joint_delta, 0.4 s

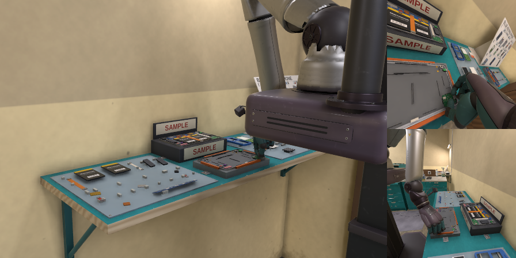R joints 20 61 -19 119 -10 -35 29, 401 -266 21, 0 0 -100, 73 -68 0, 3, tips 17 34 107, 19 60 108, 6 44 74, -10 40 66, -21 39 60. Torso joints 822. Base. Camera -255 677 355, 70 -68 -21, -69 -72 3

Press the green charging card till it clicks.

R495526500488514489497501t500500500i500500500m499500500r500500500l500501499 B500500500
